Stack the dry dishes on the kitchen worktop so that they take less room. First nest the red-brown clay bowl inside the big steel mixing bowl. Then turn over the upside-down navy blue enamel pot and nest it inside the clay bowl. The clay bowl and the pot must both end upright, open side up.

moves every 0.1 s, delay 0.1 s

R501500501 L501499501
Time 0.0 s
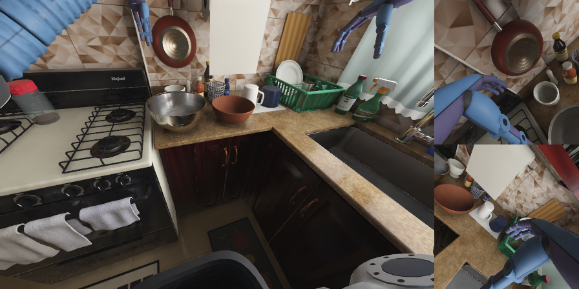C540 R616514393500600500467500595116t515473639i523611642m506611642r489611637e682524283 L432518430500600500533500405116t515527639i523389642m506389642r490388637e385527317

L508501497501500500500t500497501i500504500m500504500r500504500
L519505491504501501500t500494502i500507500m500507500r500507500
L532510485506501502500t500491502i500510500m500510500r500510500
L541514481508502502500t500490501i500511500m500511500r500511500
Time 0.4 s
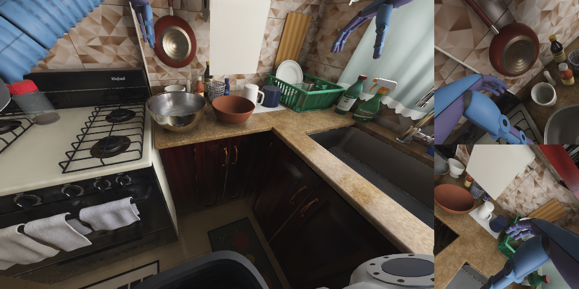C540 R616514393500600500467500595116t515473639i523611642m506611642r489611637e682524283 L437520427499600504532504405113t515522640i523395642m506394642r490394637e383529317

L546515479508502502500t500491503i500511500m500511500r500511500
L547516478508502502500t500491501i500511500m500511500r500511500e498510501
L548516477509502502500t500489500i500510500m500511500r500510500
L547515477509502502500t500488500i500510500m500511500r500511500
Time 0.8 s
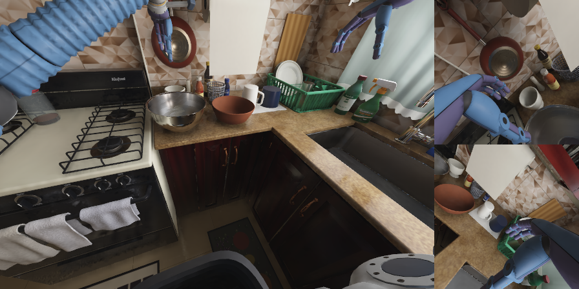C540 R616514393500600500467500595116t515473639i523611642m506611642r489611637e682524284 L456527419496598517529517406086t515510643i523409642m506408642r490408637e381536317

L547518478508502502500t499496499i500511500m500511500r500511500
L547517479509502502500t499496500i500510500m500505500r500506500
L548516478509502502500t500496498i500505500m500505500r500505500e512504507
L548516477509502503500t501493499i500503500m500504500r500504500
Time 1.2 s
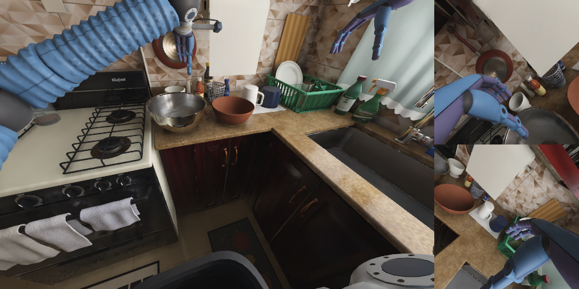C540 R616514393500600500467500595116t515473639i523611642m506611642r489611637e682524284 L476534410494595531526532409068t514504643i523422642m506420642r490419637e384541319

L547516478509502503500
L547516478508502502500t500495501
L547517478508502502500t500495501
L547518478509502502500t500497501i500502500m500501500e524502510
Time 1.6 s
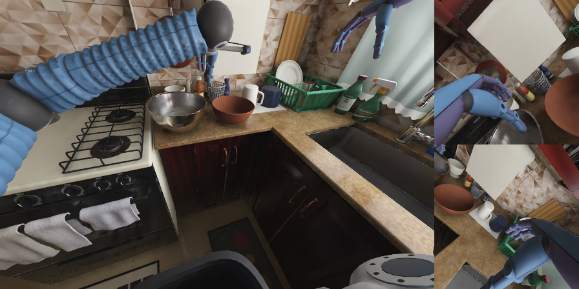C540 R616514393500600500467500595116t515473639i523611642m506611642r489611637e682524283 L496541400491589544522545413059t515497643i523423642m506423642r490423637e391542323

L547517479509502502500t500491502i500506499m500503499e526499510
L547517478509502502500t500501500i500501500m501500500
L547520479509502503500t500500499i500498500m500499500
L546521481509502503500e533501510
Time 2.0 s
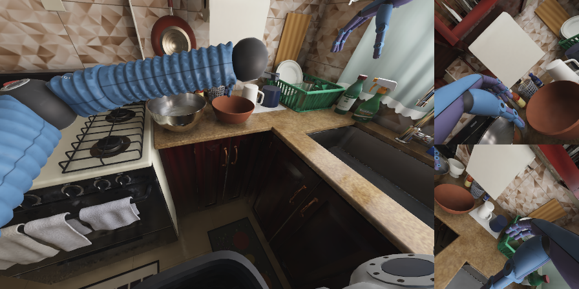C540 R616514393500600500467500595116t515473639i523611642m506611642r489611637e681523283 L516548391490582556517557420052t515493645i523426642m506425642r490423637e403543328

L539528488510502503500e527498507
L528537498511502503500e521492504
L515537506509502502500e511495502
L505530510506502501500e504511502
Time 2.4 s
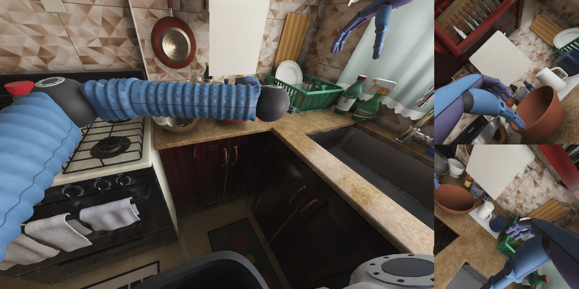C540 R616514393500600500467500595116t515473639i523611642m506611642r489611637e681524284 L530561388488571569512570430054t515493644i523424642m506424642r490423637e415542331

L500517509503501501500e499518502
Le499511501
hold
hold
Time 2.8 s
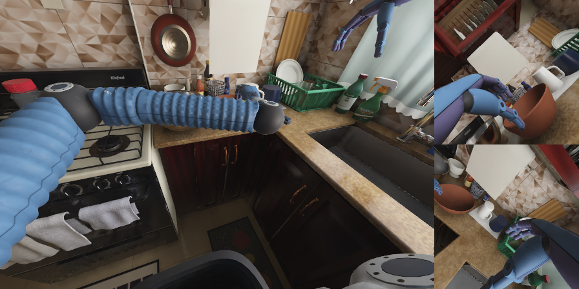C541 R616513392500600500467500595116t515473639i523611642m506611642r489611637e681523283 L531566390488568572511573432054t515493644i523424642m506424642r490423637e416545331

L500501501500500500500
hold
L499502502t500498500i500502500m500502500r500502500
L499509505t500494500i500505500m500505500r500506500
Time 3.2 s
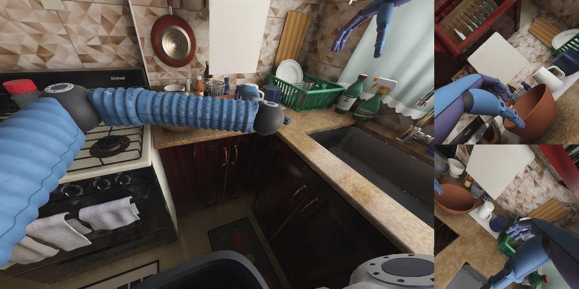C540 R616513393500600500467500595116t515473639i523611642m506611642r489611637e681523283 L531567390488568572511573433054t515493644i523424642m506424642r490423637e416546331

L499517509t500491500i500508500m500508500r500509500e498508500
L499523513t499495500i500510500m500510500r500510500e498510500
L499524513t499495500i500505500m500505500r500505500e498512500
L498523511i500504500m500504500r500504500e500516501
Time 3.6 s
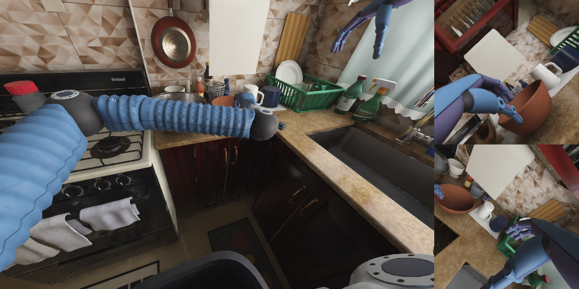C540 R616514393500600500467500595116t515473639i523611642m506611642r489611637e681524284 L530575394488568572511573433035t515483644i523433642m506433642r490433637e416549332

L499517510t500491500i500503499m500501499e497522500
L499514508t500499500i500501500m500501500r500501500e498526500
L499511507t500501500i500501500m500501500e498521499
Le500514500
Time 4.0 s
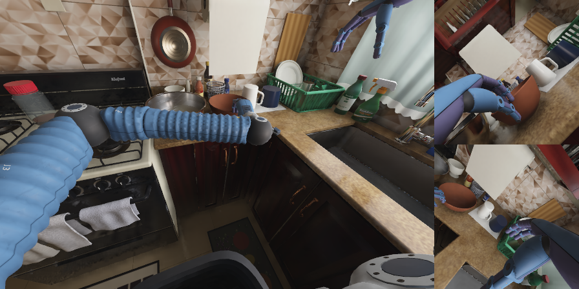C540 R616514393500600500467500595116t515473639i523611642m506611642r489611637e681523283 L530582397488568572511573433027t515478644i523436642m506436640r490435637e415558332

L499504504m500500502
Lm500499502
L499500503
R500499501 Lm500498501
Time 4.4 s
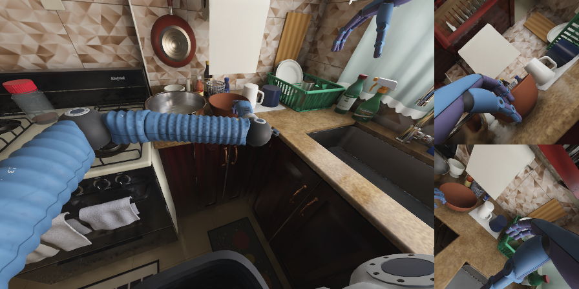C540 R616513393500600500467500595116t515473639i523611642m506611642r489611637e681523283 L530583398488568572511573433029t515481644i523436642m506437642r490435637e415561332

L500496501t500503500i500497500m500495501r500497500
L500486498t500506500i500495500m500491501r500495500
L501475495m501491501e499486500
L501469494m500496500e500481500
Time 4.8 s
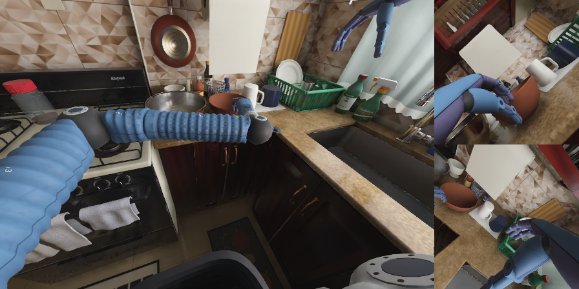C540 R616513393500600500467500595116t515473639i523611642m506611642r489611637e681523283 L530579397488568572511573433037t514484644i523433642m506431643r490432637e415560332

L499471497t500496500i500503500m500506499r500504500e497483499
L494483505i500504500e492491498
L490496513i500504500m500506499e491499498
L492514516t501493500i500503499m500502499e494508499
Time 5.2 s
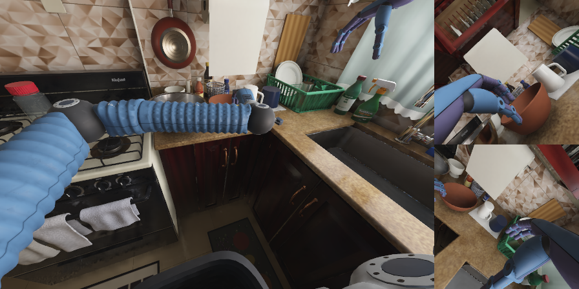C540 R616514393500600500468500595116t515473639i523611642m506611642r489611637e681524284 L528571398488568572511573433032t515482644i523435642m506435642r490434637e414555332

L496525515t500499500i500500501m500501500e498513500
L498524514i500500501e499513500
L499521511e500512500
L499517509e498509499
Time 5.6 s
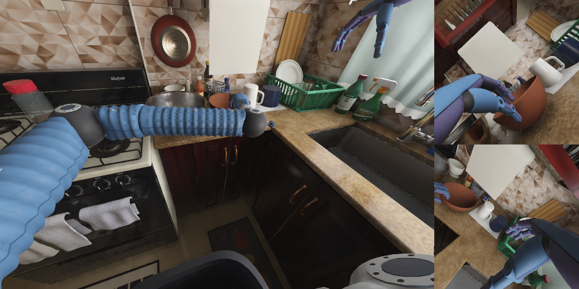C540 R616513393500600500467500595116t515473639i523611642m506611642r489611637e681523283 L526579403488568572511573432029t515480644i523436643m506436642r490435637e413558331

L499513507e499507499
L499506504
hold
hold
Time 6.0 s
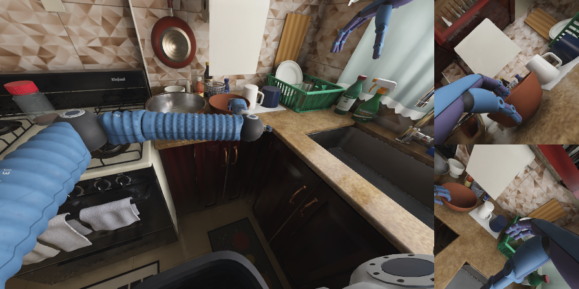C540 R616514393500600500467500595116t515473639i523611642m506611642r489611637e681524283 L526584405488568572511573433030t515481644i523436643m506436642r490435637e412562331

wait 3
L501500502
hold
hold
L500499501
hold
Lt500497500i500504500m500503500r500503500
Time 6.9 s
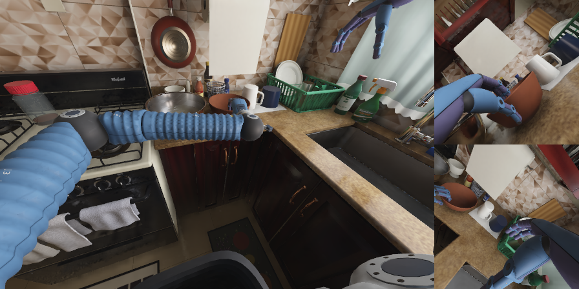C540 R616514393500600500467500595116t515473639i523611642m506611642r489611637e681524283 L526584406488568572511573433030t515481644i523436643m506436642r490435637e413562331

Lt500495500i500506500m500505500r500505500
Li500506500m500505500r500505500
Lt500495500i500506500m500505500r500505500
Lt500495500i500502500m500505500r500505500
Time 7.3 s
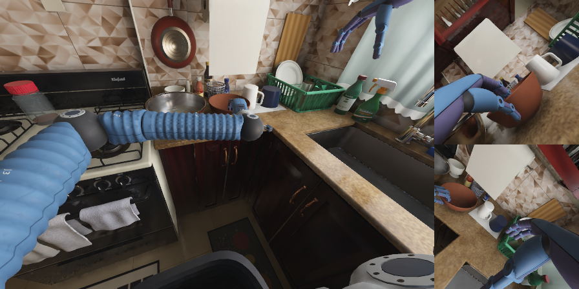C540 R616514393500600500467500595116t515473639i523611642m506611642r489611637e681524283 L526584406488568572511573433020t515476644i523441643m506441642r490440637e413562331

Li500501499m500505500r500505500
Lt500496500m500505500r499500500
Lt500496499m500500499r500499500
Lm500500499
Lt500496499
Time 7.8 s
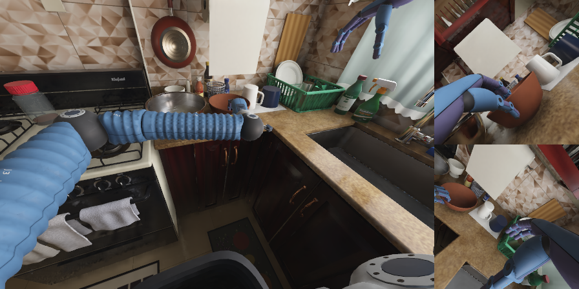C540 R616514393500600500467500595116t515473639i523611642m506611642r489611637e681524283 L526584406488568572511573433012t515471644i523442642m506445643r489442638e413562331

Lt500495500
Lt500495500
Li499503499m500502499r500502499
Lt501482498i498510496m500505498r500503499
Lt503468494i497517493m500509496r500505498
Lt503462491i497519491m499510495r500505498
L500496501i498519492m499511495
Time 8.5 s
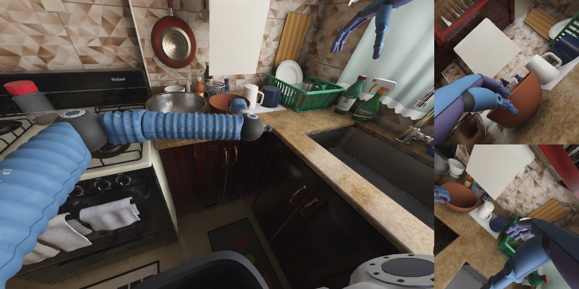C540 R616514393500600500467500595116t515473639i523611642m506611642r489611637e681524283 L526584406488568572511573432004t515464644i522443642m506445642r490443637e413562331

L500488500r500505498
L501480498e498488500
L502474494t504463492e501484501
L504468491e502483501
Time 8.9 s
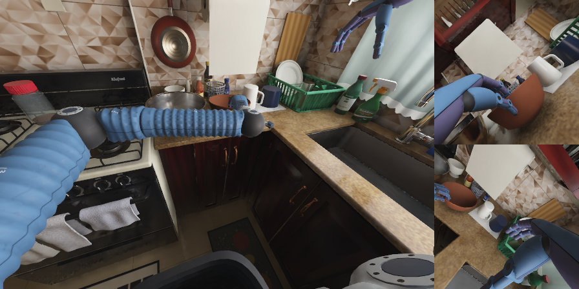C540 R616514393500600500467500595116t515473639i523611642m506611642r489611637e681524283 L526579405488569571511572432004t514464643i524443643m505445642r490442638e412560331

L505465488e503483501
L505460488i496521490r500508497e502479500
L504455489e503477500
L503452490e502464498
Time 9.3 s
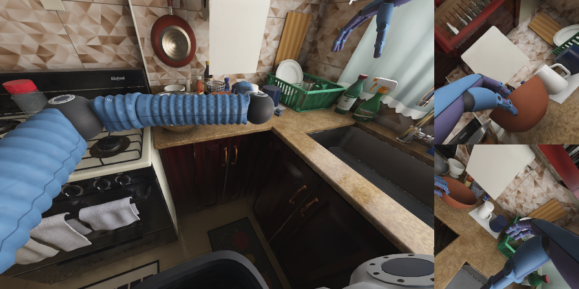C540 R616514393500600500467500595116t515473639i523611642m506611642r489611637e681523283 L528564400488570570511571431006t514464643i524442643m505445643r489441639e413552331

L503451489e500449495
L501451488504500501500e499453494
L495457487t505462492r501509496e493470494
L488468488e488482494
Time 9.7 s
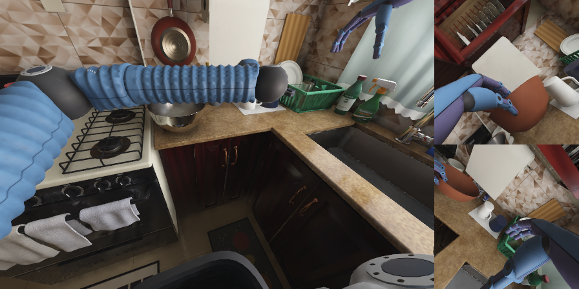C540 R616514393500600500467500595116t515473639i523611642m506611642r489611637e681523283 L528545395488569571511572432005t514464643i523443643m505445643r489441639e414535330

L482478489e484486493
L477490490e478496493
L474496491504500501500e474499492
L470498492e470499490
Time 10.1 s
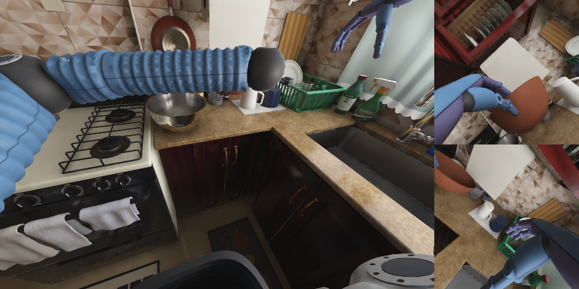C540 R616514393500600500467500595116t515473639i523611642m506611642r489611637e681523283 L520538390488569571511572432006t514465643i523443643m505445643r490442639e407531327

L465498492e464499487
L461499491e462501485
L457499491503500500500e459503482
L455499491e456504479
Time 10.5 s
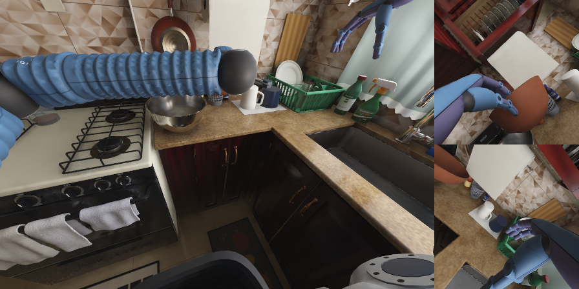C540 R616514393500600500467500595116t515473639i523611642m506611642r489611637e681524283 L505538387488568572511573433006t514465643i523443643m505445643r490442639e393532322

L454497491503500501500e457504477
L455499491e456506475
L458503492503500501500e460508475
L462503493e463507475
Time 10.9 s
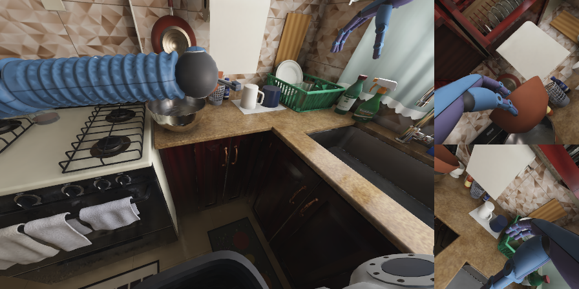C540 R616514393500600500467500595116t515473639i523611642m506611642r489611637e682524283 L485539383489567573510574433006t514465643i523443643m505445643r490442639e374535312

L469512494e471520481
L475513495503499501500
L478506496
L481498496
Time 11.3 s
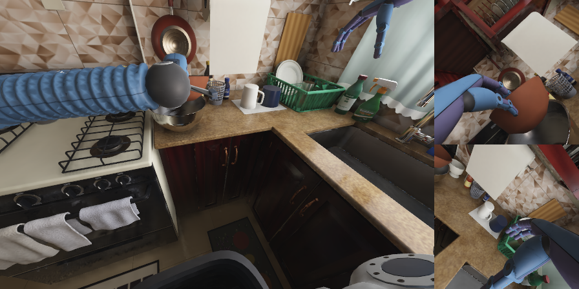C540 R616513393500600500467500595116t515473639i523611642m506611642r489611637e682524283 L472544380488567574511575434006t514465644i523443643m505446643r490442639e361541304

L485496497503500501500
L489497498
L494498499503500501500
L497497499
